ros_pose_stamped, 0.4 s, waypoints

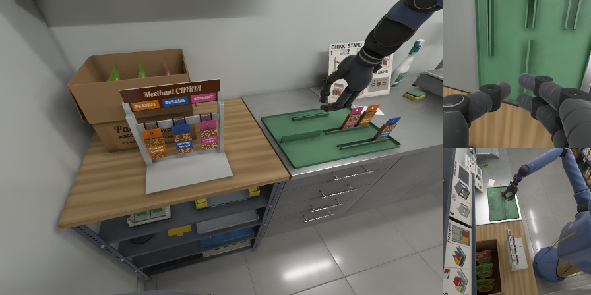R 813 -159 203, 28 19 -94, -80 -50 -34, 8, tips 0 -20 177, 15 11 178, -15 10 178. Base. Camera 134 19 553, 68 23 -70, 31 -95 -1
pose: {position: {x: 0.8130, y: -0.1587, z: 0.2028}, orientation: {x: -0.862, y: 0.477, z: -0.079, w: 0.156}}
gripper: {position: 0.0079}
thumb: {thumb_x: 0.0000, thumb_y: -0.0200, thumb_z: 0.1767}
index: {index_x: 0.0152, index_y: 0.0106, index_z: 0.1784}
middle: {middle_x: -0.0152, middle_y: 0.0102, middle_z: 0.1780}
base: {forward: 0.0000, left: 0.0000, turn_left: 0.000}

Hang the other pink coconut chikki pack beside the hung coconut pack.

pose: {position: {x: 0.9158, y: -0.2872, z: 0.1769}, orientation: {x: -0.862, y: 0.478, z: -0.079, w: 0.149}}
gripper: {position: 0.0076}
thumb: {thumb_x: 0.0000, thumb_y: -0.0200, thumb_z: 0.1768}
index: {index_x: 0.0152, index_y: 0.0103, index_z: 0.1790}
middle: {middle_x: -0.0152, middle_y: 0.0095, middle_z: 0.1785}
base: {forward: -0.0001, left: 0.0001, turn_left: 0.000}
